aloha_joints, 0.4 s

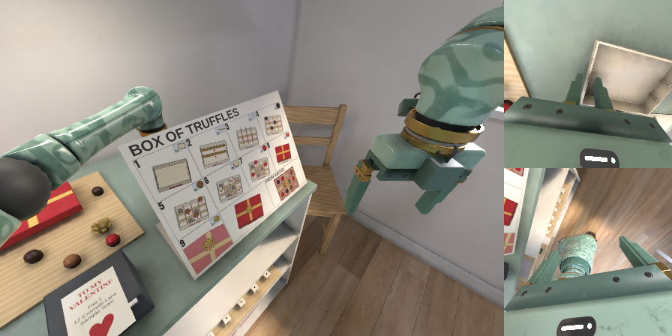R joints 127 54 -91 122 -111 121 -152, 433 -221 992, 0 0 -100, 0 -100 0, 110. L joints 98 25 -76 48 116 -115 -82, 684 266 852, 0 -1 -100, 62 -79 1, 22. Torso joints 198. Base. Head 1 39. Camera 217 1 1241, 78 1 -63, 1 -100 0
[1.711, 0.439, -1.318, 0.840, 2.033, -2.011, -1.430, 0.20, 2.217, 0.940, -1.580, 2.122, -1.941, 2.110, -2.660, 1.00, 0.198, 0.000, 0.000, 0.000, 0.010, 0.676]

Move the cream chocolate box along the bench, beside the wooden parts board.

[1.674, 0.435, -1.314, 0.836, 1.990, -1.962, -1.458, 0.20, 2.217, 0.941, -1.580, 2.122, -1.941, 2.110, -2.660, 1.00, 0.198, 0.000, 0.000, 0.000, 0.010, 0.676]
